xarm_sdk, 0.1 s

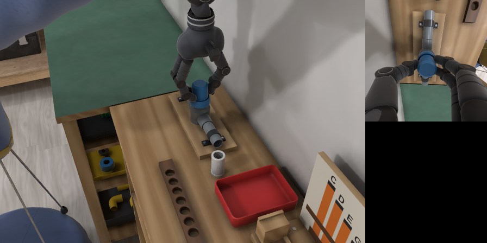R 608 -315 892, 0 0 -100, -96 26 1, 30, tips 0 -27 176, 15 27 178, -15 25 177. Camera 151 -950 1466, 40 64 -66, 83 -56 -3
arm.set_servo_cartesian([607.6, -315.2, 891.8, 179.7, 0.2, -105.3])
arm.set_gripper_position(169)
arm.move_thumb(0.0, -26.8, 175.9)
arm.move_index(15.2, 26.6, 178.0)
arm.move_middle(-15.2, 25.5, 177.5)

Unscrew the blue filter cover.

arm.set_servo_cartesian([606.2, -316.9, 892.4, 180.1, 0.2, -80.8])
arm.set_gripper_position(86)
arm.move_thumb(0.0, -5.4, 167.8)
arm.move_index(15.2, 7.8, 171.9)
arm.move_middle(-15.2, 8.7, 172.6)
